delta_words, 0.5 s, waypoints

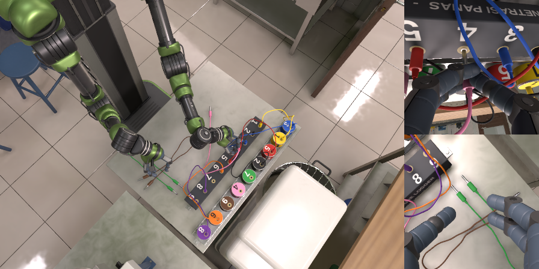R -167 1186 260, 17 91 -38, -96 8 -25, 36, tips 0 -27 145, 12 26 147, -12 26 146. L 170 1275 388, 57 79 -21, 56 -19 80, 0, tips 0 6 144, 12 1 145, -12 -16 148. Base. Camera 1369, 1 94 33, 100 -1 0

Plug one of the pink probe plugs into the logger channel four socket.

R left 1 open 1t500500500i500500500m500500500 L left 1 down 12 tipright 1t500493497i500505498m500511496 B500500500
